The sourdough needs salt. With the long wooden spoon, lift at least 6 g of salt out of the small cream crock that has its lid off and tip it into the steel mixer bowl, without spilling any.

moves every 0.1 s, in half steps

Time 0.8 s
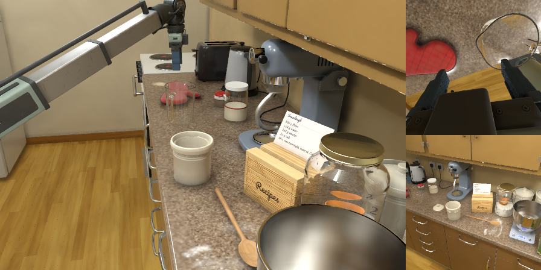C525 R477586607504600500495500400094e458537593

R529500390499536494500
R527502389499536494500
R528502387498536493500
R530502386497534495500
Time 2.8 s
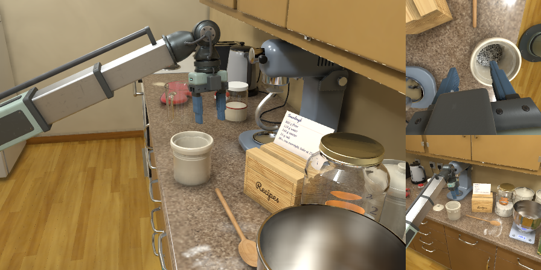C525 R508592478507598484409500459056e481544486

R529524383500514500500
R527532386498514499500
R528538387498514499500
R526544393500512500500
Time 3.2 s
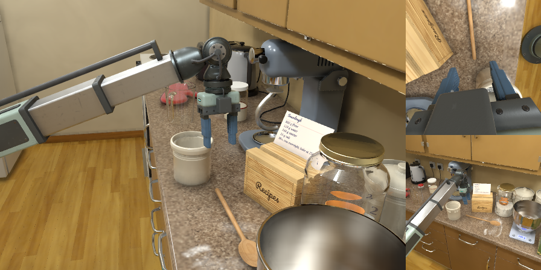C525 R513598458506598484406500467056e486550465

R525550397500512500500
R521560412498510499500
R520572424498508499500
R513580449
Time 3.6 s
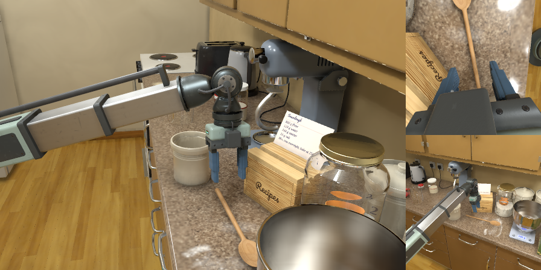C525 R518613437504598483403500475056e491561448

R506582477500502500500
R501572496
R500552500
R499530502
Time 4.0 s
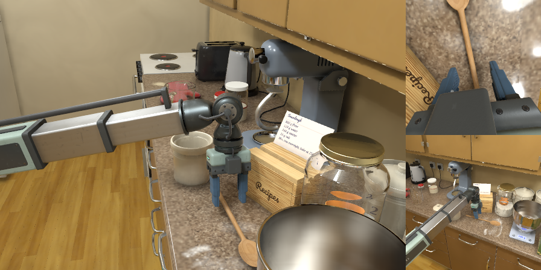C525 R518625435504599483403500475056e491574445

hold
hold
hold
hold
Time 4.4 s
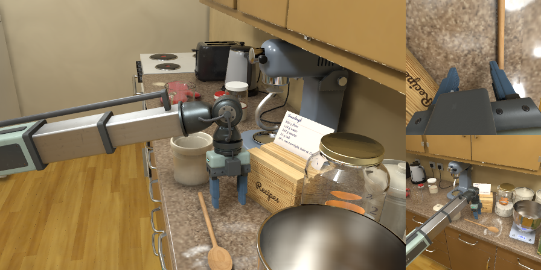C525 R518627435504598483403500475056e491575446

hold
hold
hold
R491500495500502500500
R479500491500504500500
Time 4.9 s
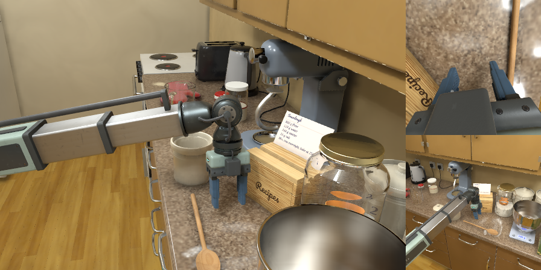C525 R518627435504598483403500476056e491575445

R458500485500506500500
R445500479500508500500
R440500475500510500500
R440500475500510500500
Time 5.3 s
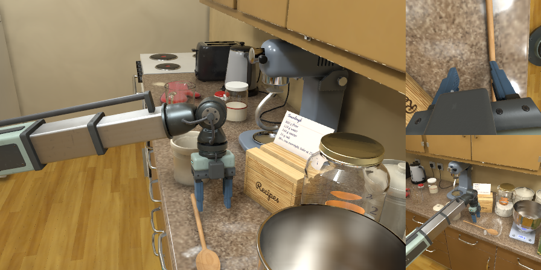C525 R507627431504599483402500481056e481576442

R454498481499508502500
R469498488
R487500494500502500500
R494500498
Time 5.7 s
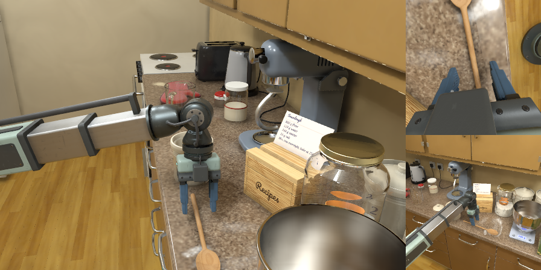C525 R500626428503598483401500485056e474576440

hold
hold
R500508500
R500518500500500500484
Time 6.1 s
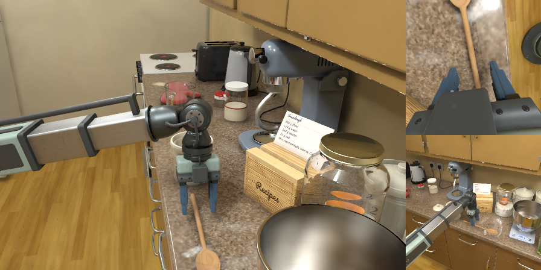C525 R500628428503598483401500485056e474576440

R500528500
R500532500
R500530500
R500520500
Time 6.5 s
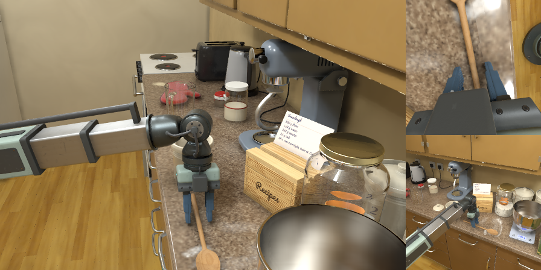C525 R500633428503598483401500485040e474581440

R500510500500502500500
hold
hold
R500500500500500500460
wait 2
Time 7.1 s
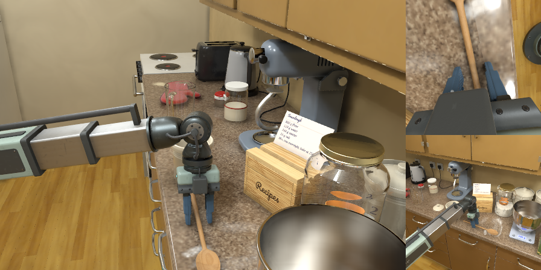C525 R500634428503598483401500486040e474582440

hold
hold
hold
hold
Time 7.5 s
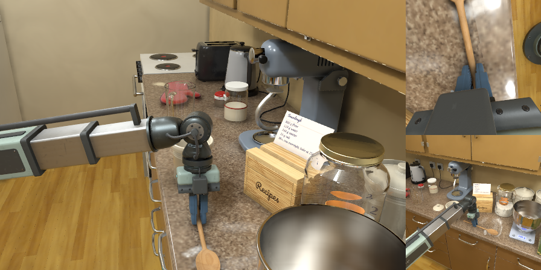C525 R500634428503598483401500486011e474582440

hold
hold
hold
R500484500
R500466500
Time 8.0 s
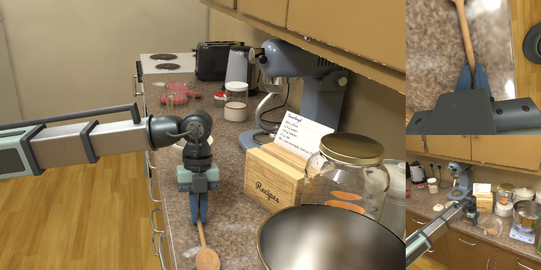C525 R500632428502598483401500486011e474582440

R500442500
R500424500
R500408503
R501400506
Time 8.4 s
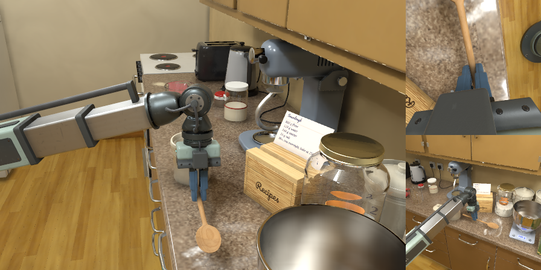C525 R500616429503598483401500486011e475568440

R500396510500500497500
R499390514501500496500
R498392529499500494500
R496394550501502493500
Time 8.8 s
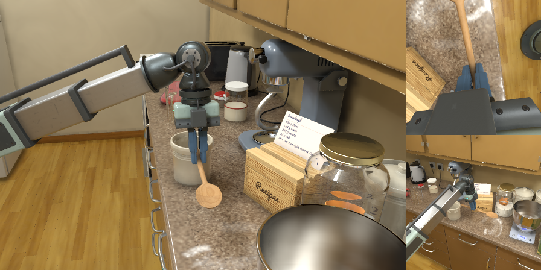C525 R500593433506598483401504486011e474549443

R491422582503502492500
R486448611506500492500
R485466628508500493500
R485472631509500495500
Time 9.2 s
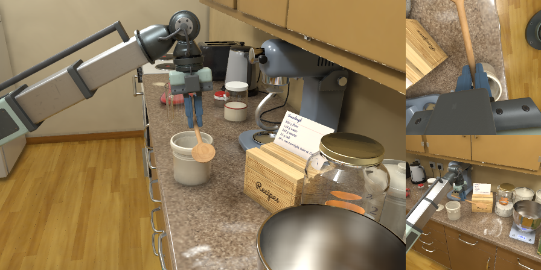C525 R497582456511599487401510487011e469537459

R485476634514500496500
R484478633515500497500
R481478636517500498500
R484478633520500501500
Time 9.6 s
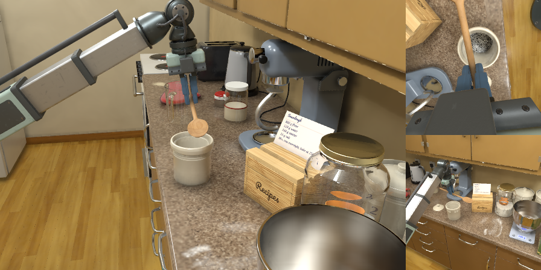C525 R494578481513599496402513488011e465533479

R482476632532498505500
R485472621544498509500
R487468600553496514500
R493468573558496518500
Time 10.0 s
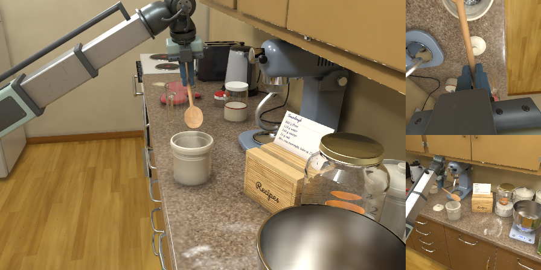C525 R491571508506596528401509490011e466529487

R497474549555498518500
R499482533544500515500
R499488520533500511500
R500492510523500506500
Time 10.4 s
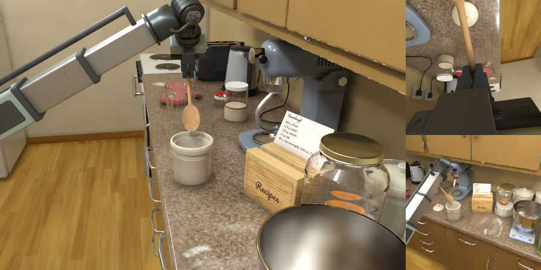C525 R491568514498585552400503491011e470531480

R501496506
R502498501504500501500
hold
hold
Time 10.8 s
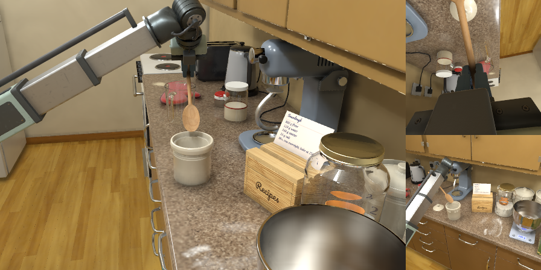C525 R491567515497582557400502491011e471532478

R499500494504500501500
R501498486512500502500
R503498477523500503500
R505500468530500504500
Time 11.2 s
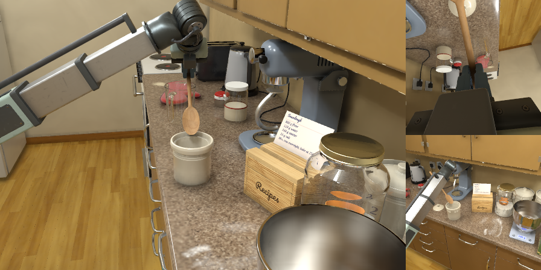C525 R491567511496575566400502492011e471534472

R506506461535500505500
R505510458537500504500
R505514455540500504500
R505520455539500506500
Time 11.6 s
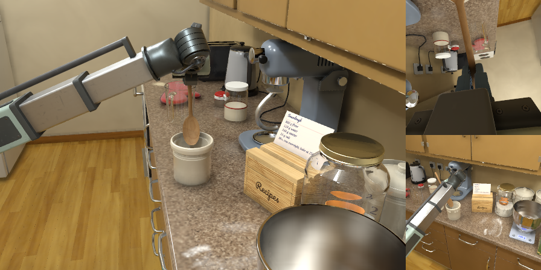C525 R492569502494554584400501492011e473546456

R505528455539500506500
R506536457537500504500
R506548457536500503500
R505558458533500503500
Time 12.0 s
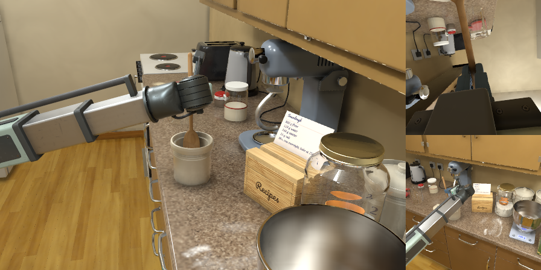C525 R493578493493529595400501492011e474565441

R502556471523500503500
R501550486512500502500
R500534497
R501522498
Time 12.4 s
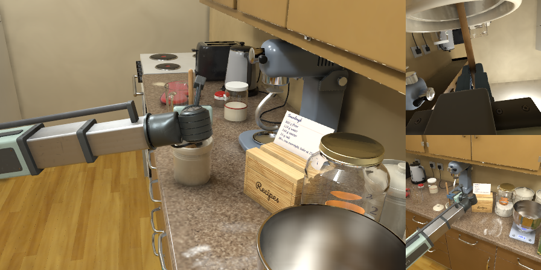C525 R494587490492521597400500492011e474579436

R500512500
hold
hold
hold
R500502500
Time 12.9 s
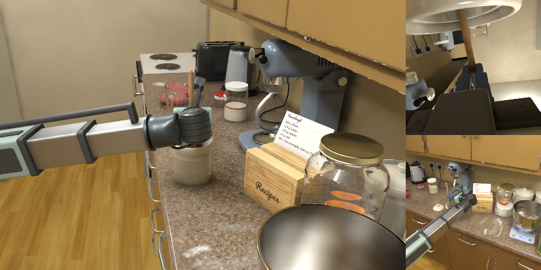C525 R494587490492521598400500492011e474580436

R500496500
R500496503493500499500
R498498509487500500500
R497504513480500499500
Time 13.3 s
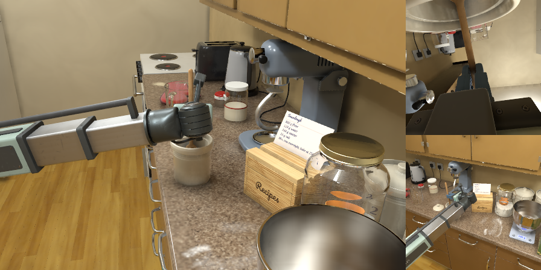C525 R493586491492527596400500492011e474577438

R499508514474500497500
R499510514471500495500
R498514512470500496500
R500516510470500496500
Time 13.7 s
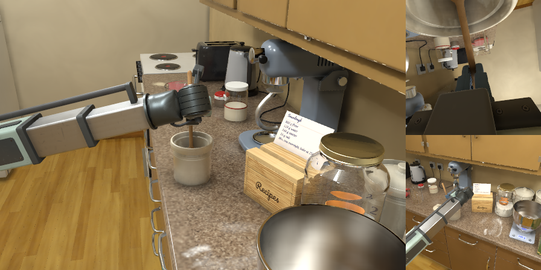C525 R493589494493546588400501492011e473570443

R501518508468500495500
R498522509468500495500
R497522510468500495500
R498518512471500498500
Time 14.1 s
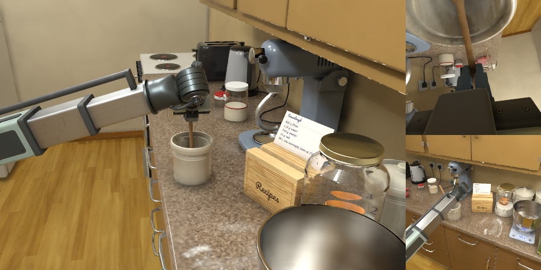C525 R493593496495565576400502492011e472564451

R499516514474500497500
R498508516477500497500
R497500520477500497500
R496490525476500498500
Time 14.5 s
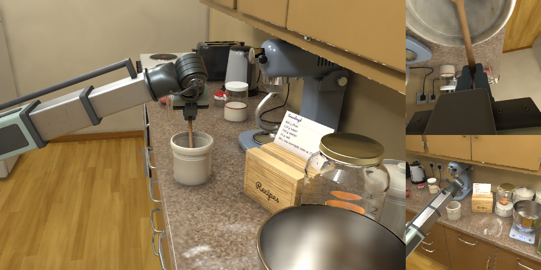C525 R492595499496575566400502491011e471560460

R498486529474500497500
R496488530471500495500
R496494530470500496500
R495502529470500496500
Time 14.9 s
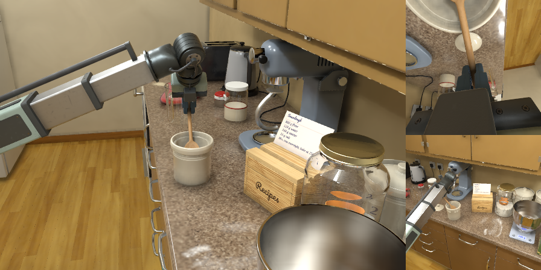C525 R492593506498587549400503491011e470552474

R497508526471500498500
R498508522475500496500
R499508517481500498500
R499502517487500497500
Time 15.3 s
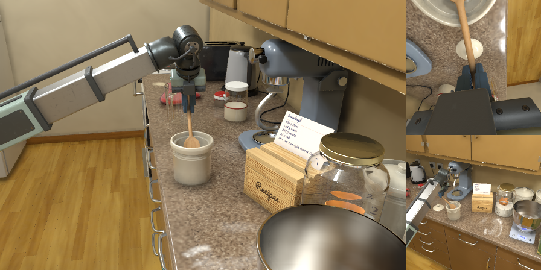C525 R491594510500594533400503491011e469549486

R498496519491500498500
R496494518496500499500
R497496513497500500500
R498496512497498500500
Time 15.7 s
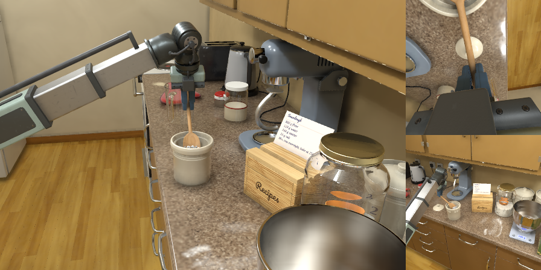C525 R491593514500596528401503490011e468548491

R498496512496498499500
R499500507493500499500
R499502507493500499500
R498504506491498498500
